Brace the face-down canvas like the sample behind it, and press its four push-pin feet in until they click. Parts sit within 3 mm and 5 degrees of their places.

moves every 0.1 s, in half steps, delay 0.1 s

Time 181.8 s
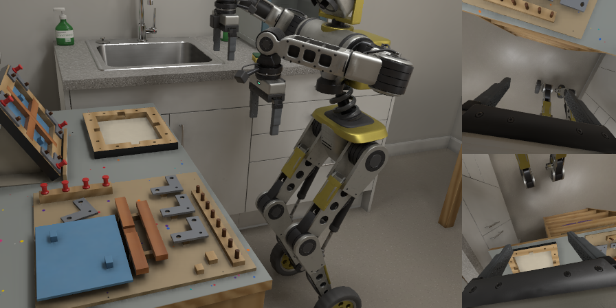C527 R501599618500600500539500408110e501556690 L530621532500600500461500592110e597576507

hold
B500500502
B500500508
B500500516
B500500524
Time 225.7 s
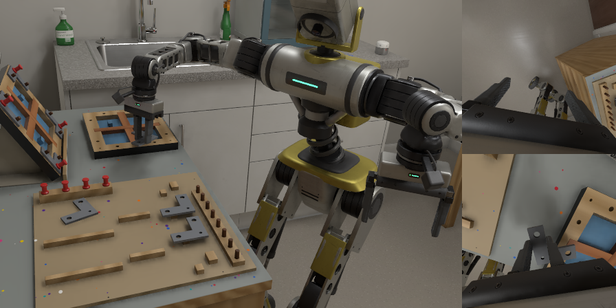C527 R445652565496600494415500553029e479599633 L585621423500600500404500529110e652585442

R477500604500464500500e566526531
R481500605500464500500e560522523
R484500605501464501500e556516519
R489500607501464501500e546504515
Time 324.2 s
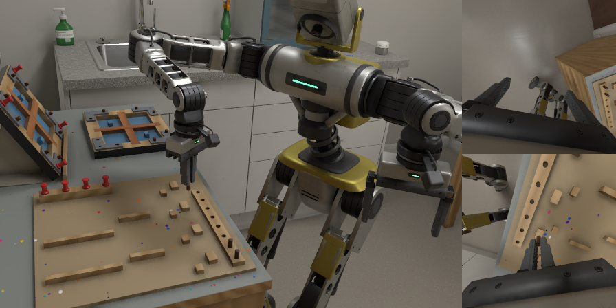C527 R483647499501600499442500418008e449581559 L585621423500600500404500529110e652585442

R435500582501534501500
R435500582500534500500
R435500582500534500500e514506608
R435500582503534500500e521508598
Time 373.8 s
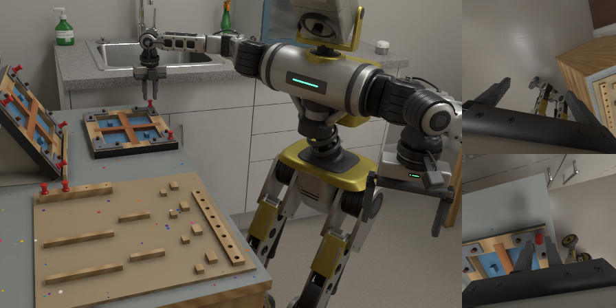C527 R436653655499600503593500537024e509598646 L585621422500600500404500529110e652586441

hold
hold
R500500500500500500476
hold
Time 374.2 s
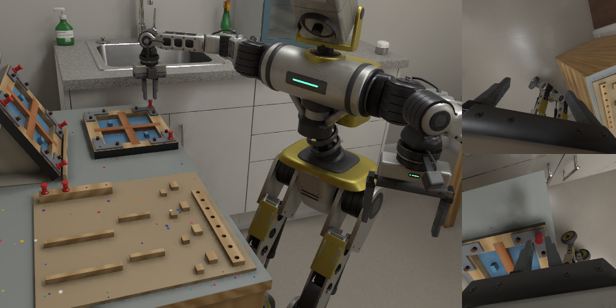C527 R436652655500600500593500537022e508598646 L585621423500600500404500529110e652586441

hold
hold
R500502500
R500508500
R500512500
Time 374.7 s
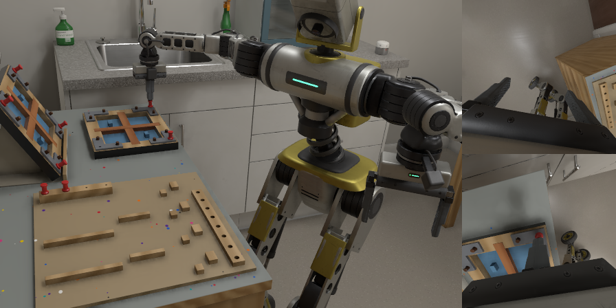C527 R436653655500600500593500537000e508598646 L585621423500600500404500529110e652586441

R501512501
R501512501
R503528503
R506544505
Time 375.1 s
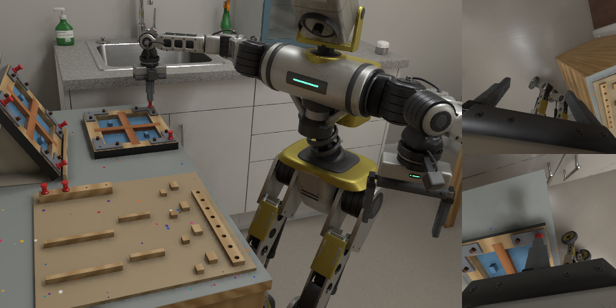C527 R436654655499600500593501537000e508598646 L585621422500600500404500529110e652586441

R506538505
hold
hold
hold
R503516503
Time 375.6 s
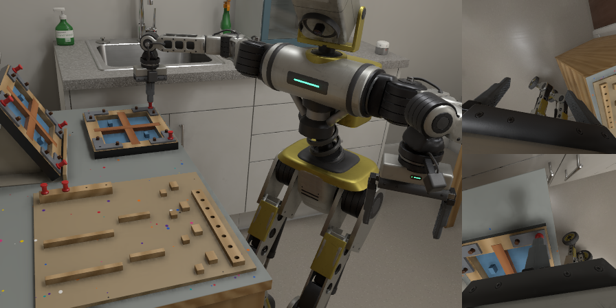C527 R436655655498600500593502538000e508598646 L586622422500600500404500529110e652586442

R500496494500500494511e499502499
R498486460501498499500
R494480421503492503512
R495486403506490503500
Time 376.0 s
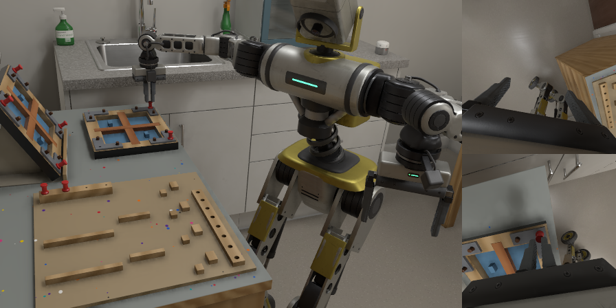C527 R436654651500600500592500538011e508598646 L585621423500600500404500529110e652586441

R493494398504490501507e484502496
R492498400504490501500
R490498398504490501503
R489498397504490501500
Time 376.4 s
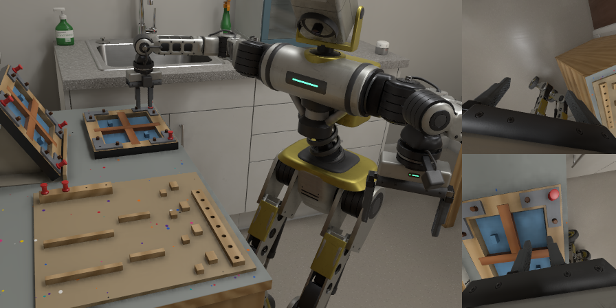C527 R434652629498600504589500545030e505598646 L585621423500600500404500529110e652586441

R489500397503490503500e451498485
R488498399503490503500e447502481
R486498400503490503500
R485498399504490504500
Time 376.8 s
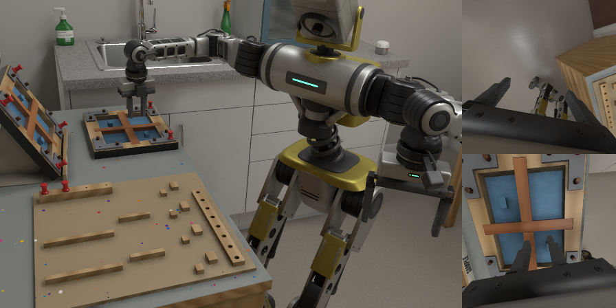C527 R432651606496600508585500552033e494597642 L585621423500600500404500529110e652586441

R485500399504490504500
R482498399503490503500
R479498399503490503500
R479498399504490504500
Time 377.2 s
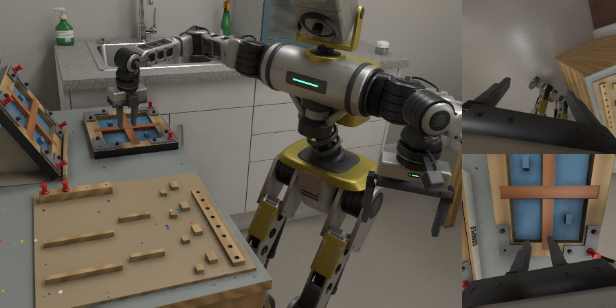C527 R428651584492599510581500558033e478593634 L585621423500600500404500529110e652586441

R479498399504490504500
R478498400503490503500
R475498400503490503500
R475498400503490503500
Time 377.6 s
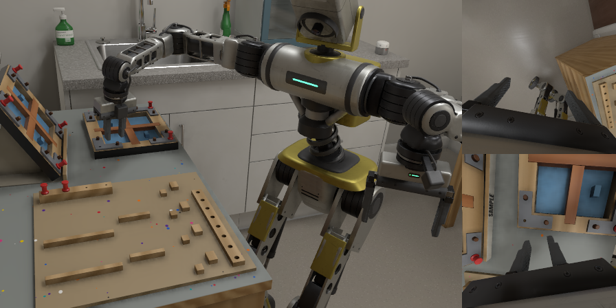C527 R423650562489598513577500564033e462588618 L585621423500600500404500529110e652586441

R472498401504490504500e454482406
R472498401503490506500e461482404
R472496401503490506500e469488404
R471498402503490503500e476494399
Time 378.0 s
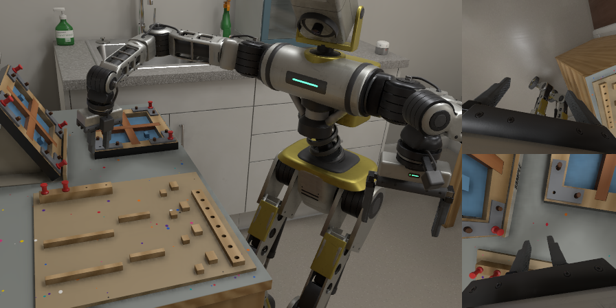C527 R417650539485598515572500570033e451585597 L585621423500600500404500529110e652586441

R468498402503490503500e485492396
R466496401503490506500
R468496405503490506500
R474498422502492504500
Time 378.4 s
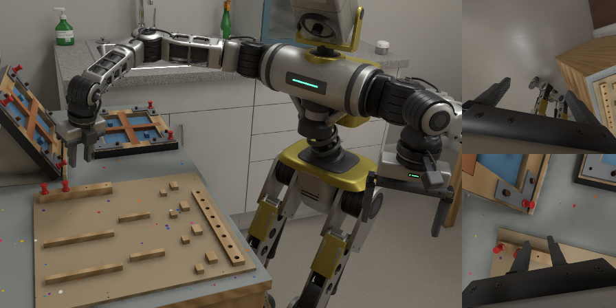C527 R410649517481597517566499575033e448583574 L585621423500600500404500529110e652586441

R481500444500494503500
R490500472
R497500492
hold
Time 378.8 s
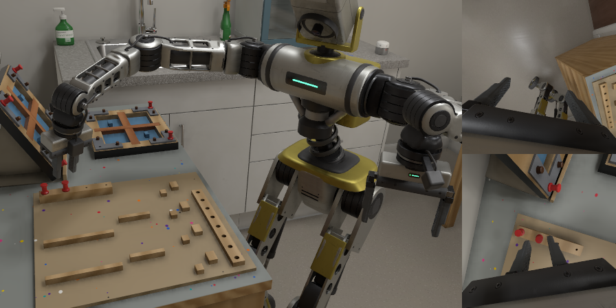C527 R406649505479596517563500578033e449585559 L585621422500600500404500529110e652586441

hold
R499520501
R499538501
R499538501
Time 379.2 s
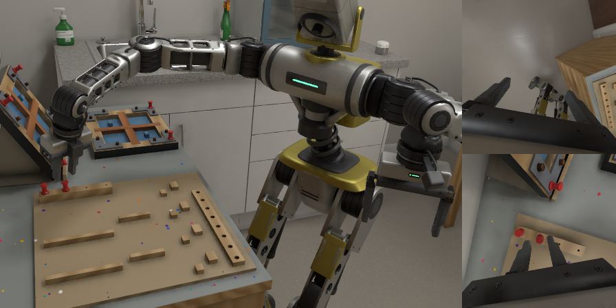C527 R406652505479596517563500578033e449585559 L585621423500600500404500529110e652586441

R500528500
R500524500
R500522500
R499514499
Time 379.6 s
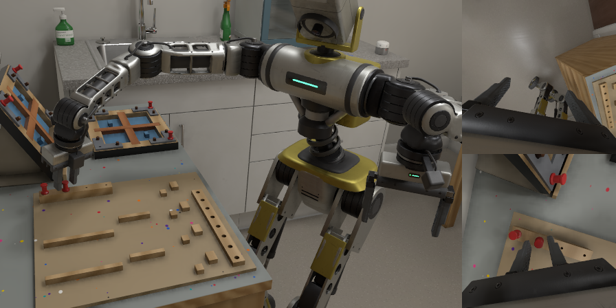C527 R406658505479596517563500578033e449589558 L585621423500600500404500529110e652586441

hold
hold
R501500501500500500467
hold
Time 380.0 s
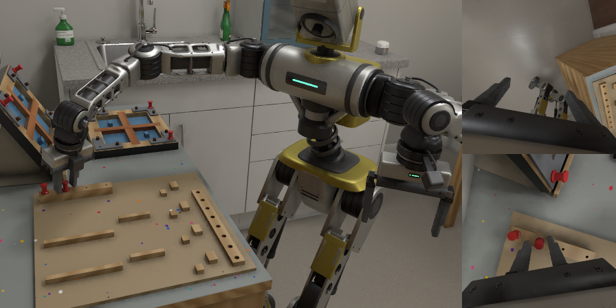C527 R406660505479596517563500578030e449590558 L585621423500600500404500529110e652586441

R500498500
hold
hold
hold
R500482500
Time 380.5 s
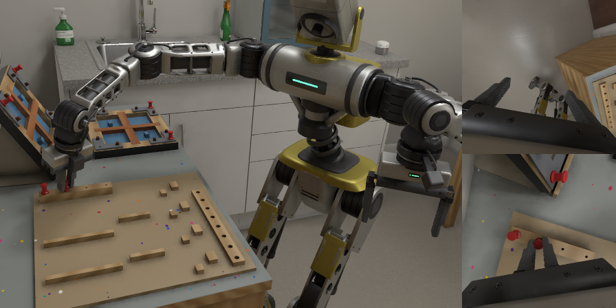C527 R406659505479596517563500578015e449589558 L585621423500600500404500529110e652586441

R502462504
R507442522
R512434546
R520456573
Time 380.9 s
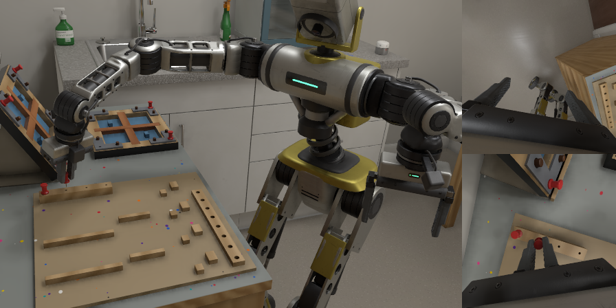C527 R407652507479596517563500578015e449586561 L585621422500600500404500529110e652586441

R528486594
R528500602
R525500602
R521500604e522502602
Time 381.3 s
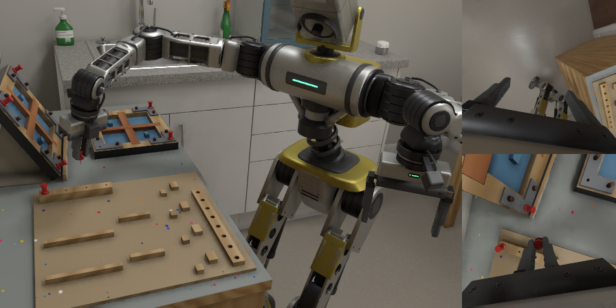C527 R412646525478596517563501578015e448583583 L585621423500600500404500529110e652586441

R515500604
R510502604
R504502605
R500500603
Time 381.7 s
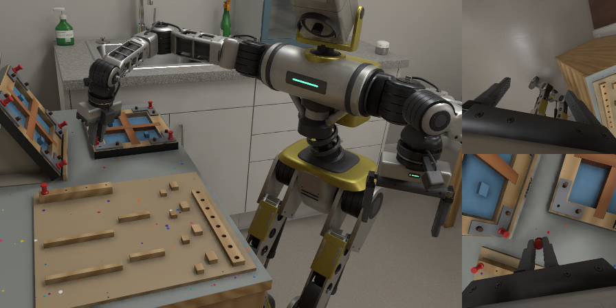C527 R415646549479596517563500578015e455585605 L585621423500600500404500529110e652586441

R496500605
R489500607501498501500
R483500604
R477500601e549520548
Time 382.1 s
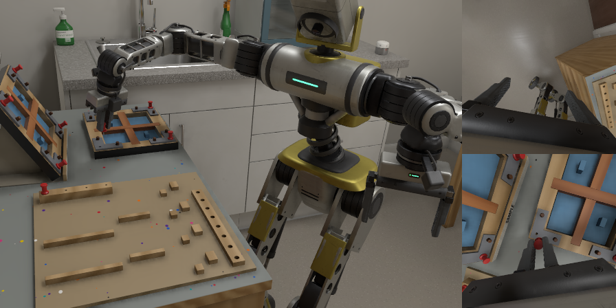C527 R414646572478596517562500578015e466589623 L585621423500600500404500529110e652586441

R473500600e542524537
R466500599e534516528
R461500598e523506519
R457500596e516506512
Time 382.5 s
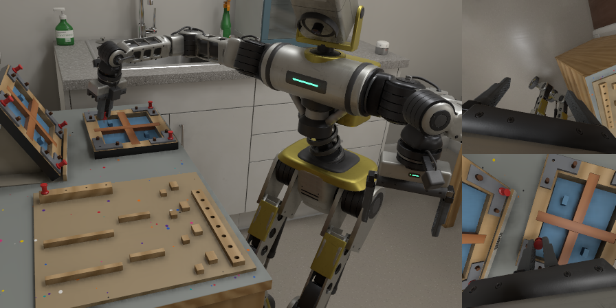C527 R408646594478596517562500579015e475594632 L585621423500600500404500529110e652586441

R453500592500500500500e503500503
R447500590e496498496
R444500587e484496488
R442502586e477492481
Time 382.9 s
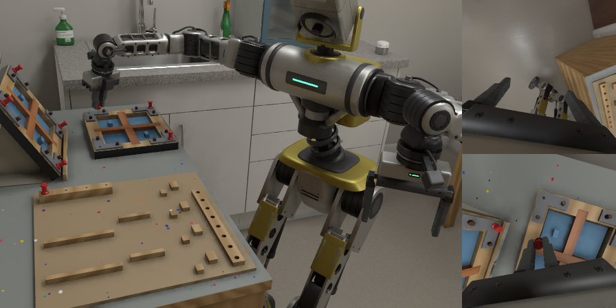C527 R398646615479596516562500578015e477594633 L585621423500600500404500529110e652586441

R444504579
R455518557
R470530535
R484522518
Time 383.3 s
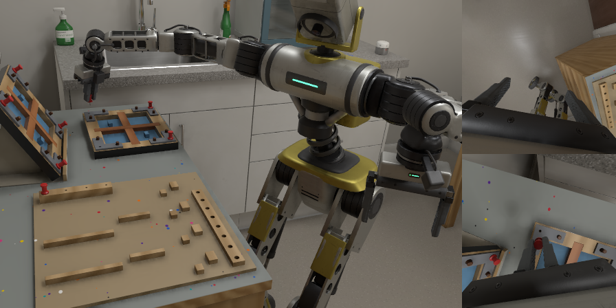C527 R387648632479596516562500578015e471592627 L585621423500600500404500529110e652586441

hold
hold
R501500499
R501504499
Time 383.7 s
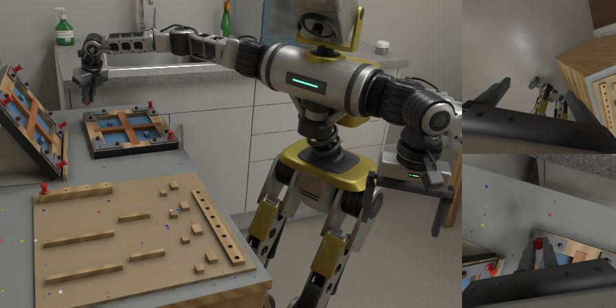C527 R385651634479596517562500579015e469591626 L585621423500600500404500529110e652586441

R500514500
R499526499
R499526499500498500500
R500522500
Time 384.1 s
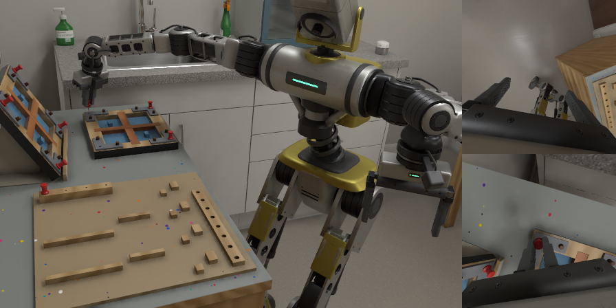C527 R385654634479596517562500578015e468591625 L585621423500600500404500529110e652586441

R501520501
R501518501
R501514501
hold
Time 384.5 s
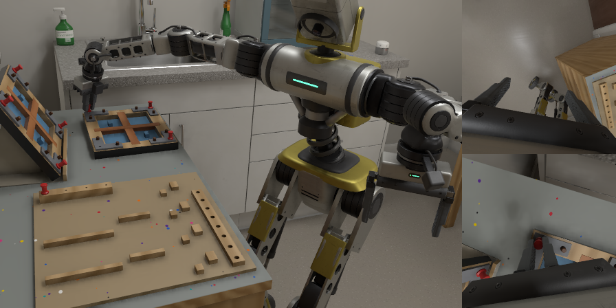C527 R385658634478596517561500579015e468591625 L585621422500600500404500529110e652586441

hold
R501506501500500497510
R501506501499500499508
R500504500500500500500
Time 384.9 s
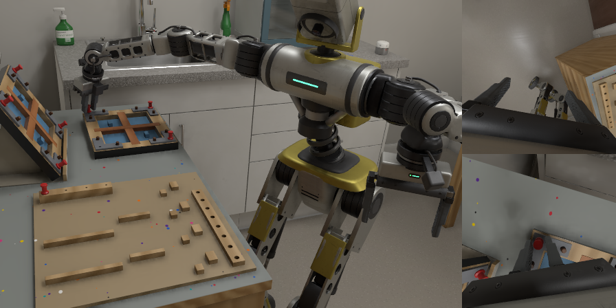C527 R385659634479596517561500579025e468591624 L585621423500600500404500529110e652586441

hold
R499486499
R499462499
R501456499
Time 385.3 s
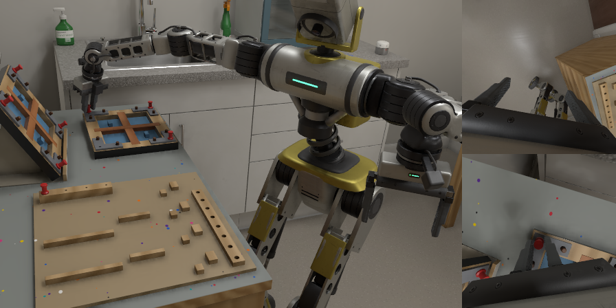C527 R385657634479596517561500579023e468591625 L585621423500600500404500529110e652586441

R501476499
R500494500
hold
hold
R500500500500500500477
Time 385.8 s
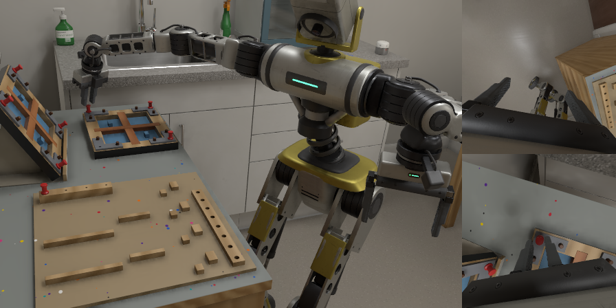C527 R385652634478596517561500579023e469591626 L585621423500600500404500529110e652586441

hold
hold
hold
R500502500
R500508500
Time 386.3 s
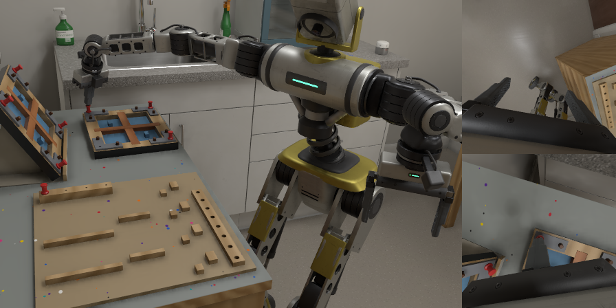C527 R385652634478596517561500579000e469591626 L585621423500600500404500529110e652586441

R500514500
R500512500
R500512503
R500526508
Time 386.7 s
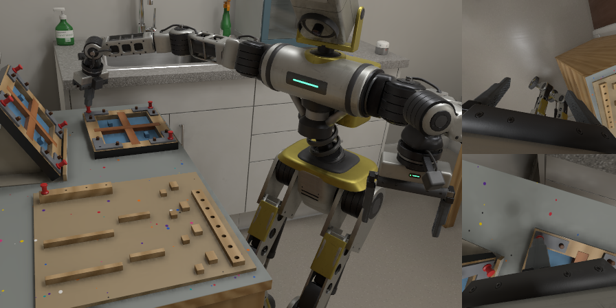C527 R385653634478596517561500579000e469591625 L585621422500600500404500529110e652586441

R502540513
R502534513
R502534513
R503534511501502496500
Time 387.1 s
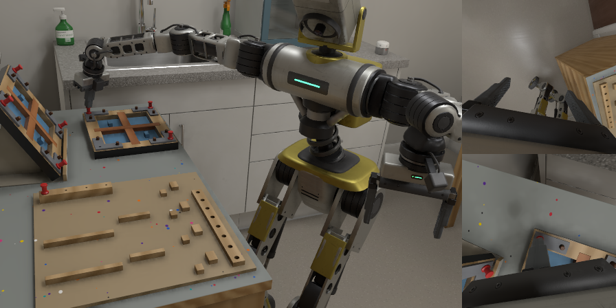C527 R385654634477596516561502579000e468591625 L586621422500600500404500529110e652586441

hold
hold
R500514506
R504494496501500496510
R529486472501494499500e531514529
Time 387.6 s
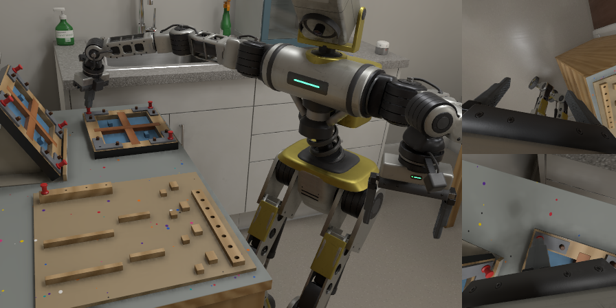C527 R385654634478596516561501579000e468591625 L586621422500600500404500529110e652586441

R555480447501488501520e553524546
R570486434500484503500
R572494428501482501509
R572498425501482501500
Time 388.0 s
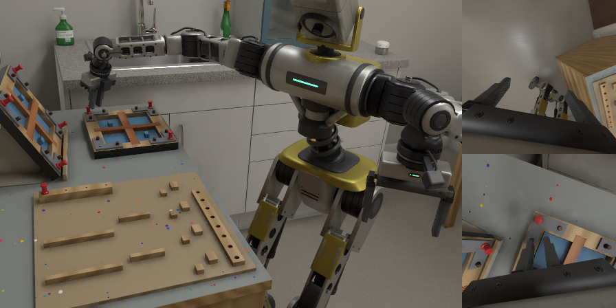C527 R395651624476596515555500584020e478595633 L585621422500600500404500529110e652586441

R571498421500482503504
R569498417501480501500e529510516
R563498414501480501500
R554498409499478501500
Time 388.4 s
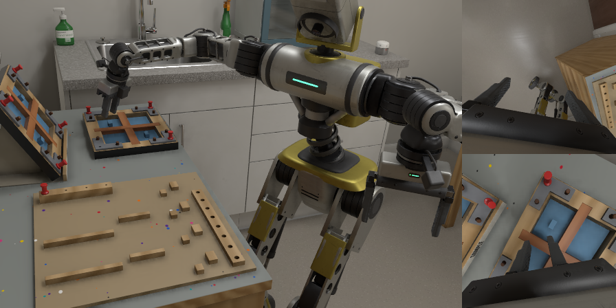C527 R411651607472595513542500591033e487596639 L585621423500600500404500529110e652586441

R552500406500478500500
R543500401501478501500
R533500400500478503500e461492477
R523498396500476503500e449494467
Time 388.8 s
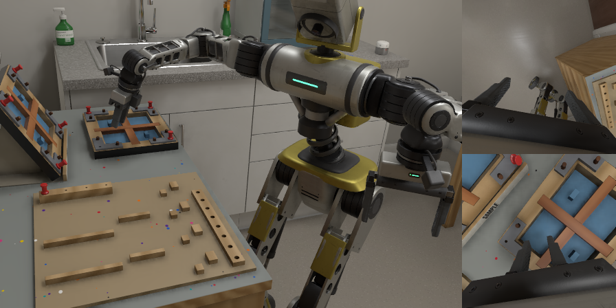C527 R422651586469594509527500596033e484595637 L585621423500600500404500529110e652586441

R514498393500476503500
R503498394500476503500
R494500394499476501500
R483498395499476501500
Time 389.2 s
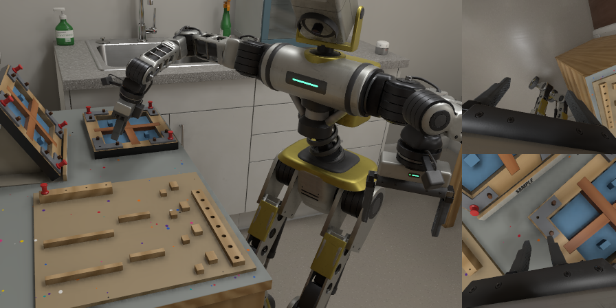C527 R425650563465594504509500600033e471592628 L585621423500600500404500529110e652586441

R475498395500478503500
R466498398499478504500
R461498401499478504500
R455498404500480503500e461482415
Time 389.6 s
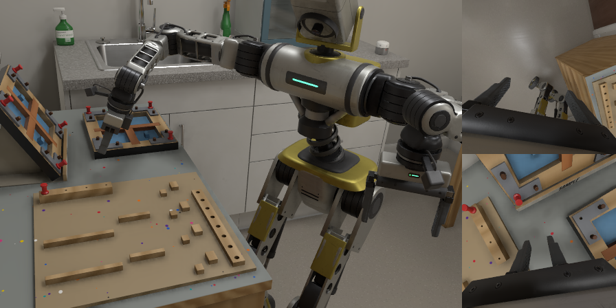C527 R420650540463593497492500600033e457587610 L585621422500600500404500529110e652586441

R448498406499480501500e468482416
R443496409497480503500e476488417
R441498413499482504500e481494417
R442498419499484504500
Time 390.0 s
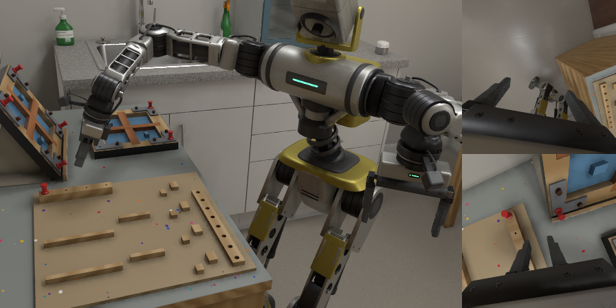C527 R409649519463592491477500597033e450584591 L585621423500600500404500529110e652586441

R443498426497484503500
R453498445499488501500
R465498462499492501500
R478500480
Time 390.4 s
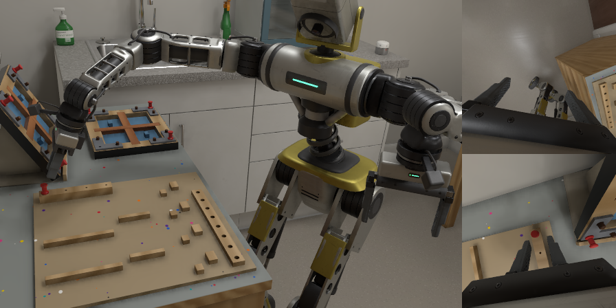C527 R397649503462592486466500594033e448584574 L585621422500600500404500529110e652586441

R491500495
hold
hold
hold
hold
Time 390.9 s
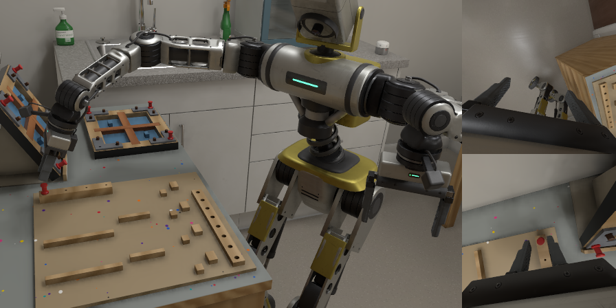C527 R394649500462591485464500593033e448585571 L585621423500600500404500529110e652586441

R500520500500498500500
R501538501
R501538501
R500528500
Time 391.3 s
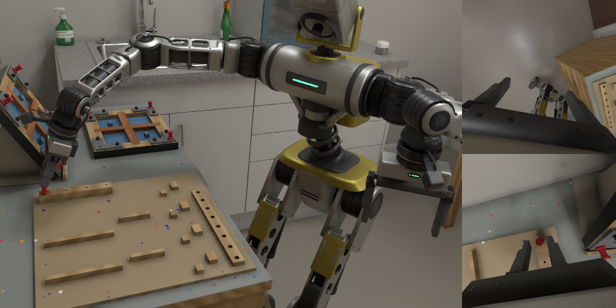C527 R394654500462591485464500593033e448587571 L585621423500600500404500529110e652586441

R500524500
R500522500
R500514500
hold
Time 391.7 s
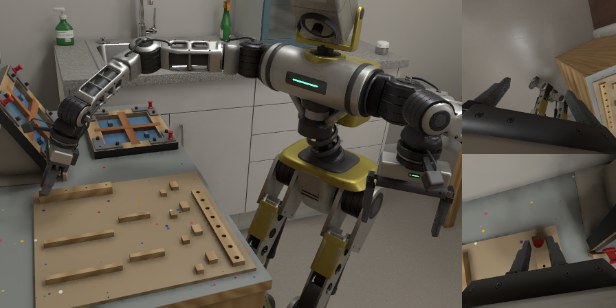C527 R394659500462591485463500593033e448589570 L585621423500600500404500529110e652586441

hold
R500500500500500500467
hold
hold
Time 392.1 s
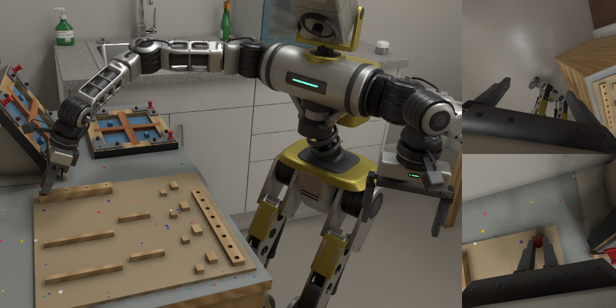C527 R394659500462591485463500593015e448589570 L585621423500600500404500529110e652586441

hold
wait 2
R500482500
R503460503
R515440516
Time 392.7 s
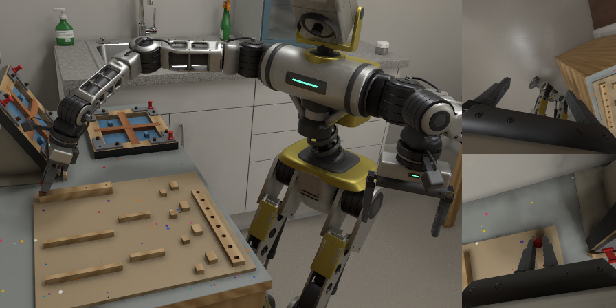C527 R394657500462591485463500593015e448589570 L585621422500600500404500529110e652586441

R530436533e502462551
R546456553e506472573
R559484571
R558500581
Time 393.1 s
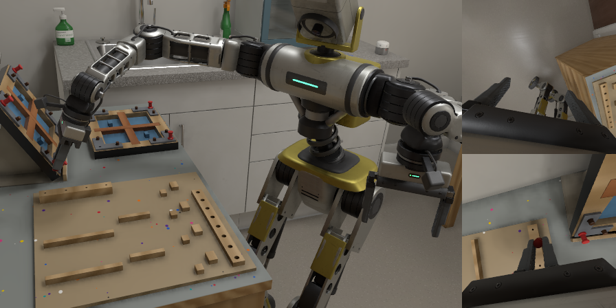C527 R402646509462591485463500593015e448582581 L585621422500600500404500529110e652586441

R553502587
R545502590
R535502595
R524502598501498499500
